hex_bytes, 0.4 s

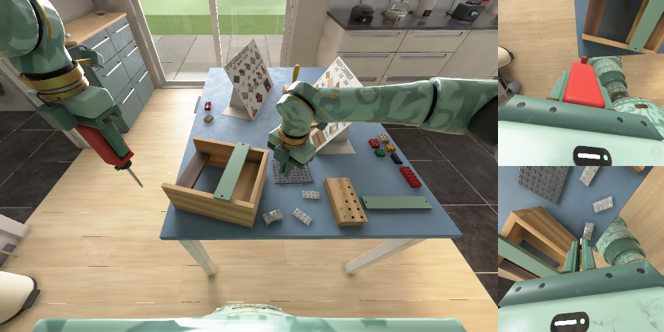R 103 417 330, 1 100 0, 69 -1 -73, 6. L -280 265 273, -1 100 1, 96 1 -28, 42. Base. Head 0 50. Camera 630, 0 77 64, 100 0 0

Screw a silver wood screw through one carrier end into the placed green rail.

3E35B17477FF80265EFFF800800800800800800B5E800800800800800
